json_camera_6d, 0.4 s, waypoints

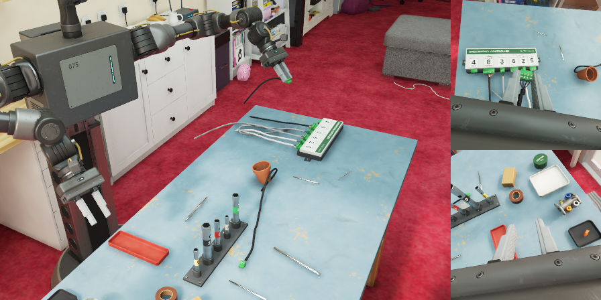R -331 175 1193, 53 85 -5, -68 39 -62, 33. L 242 -286 1794, 52 85 -6, -70 38 -60, 20. Base. Camera 966, -2 -85 -52
{"right": {"position": [-0.331, 0.175, 1.193], "rotation": [0.509, -0.363, -0.780, -0.676, 0.392, -0.624], "gripper": 0.033}, "left": {"position": [0.242, -0.286, 1.794], "rotation": [0.492, -0.357, -0.794, -0.701, 0.378, -0.605], "gripper": 0.020}, "base": [0.000, 0.000, 0.000]}

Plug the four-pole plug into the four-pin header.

{"right": {"position": [-0.331, 0.175, 1.193], "rotation": [0.507, -0.360, -0.783, -0.680, 0.391, -0.620], "gripper": 0.033}, "left": {"position": [0.312, -0.320, 1.867], "rotation": [0.573, -0.405, -0.713, -0.558, 0.444, -0.701], "gripper": 0.000}, "base": [0.000, 0.000, 0.000]}
